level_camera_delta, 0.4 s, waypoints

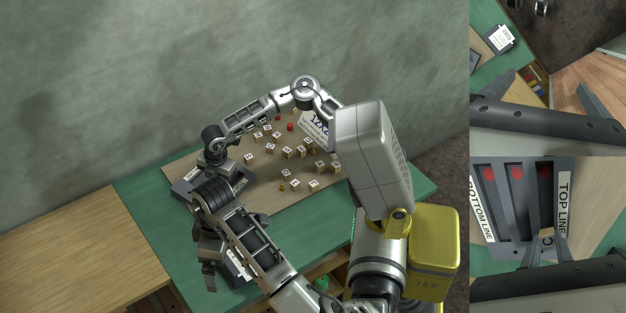R -105 1376 1141, 0 100 0, 88 0 -48, 25. L -70 1005 635, 0 100 0, -23 0 -97, 110. Base. Camera 1453, -3 74 67, 100 4 0

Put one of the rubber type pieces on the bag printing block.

R492506494500521500476 L500500499 B500500500
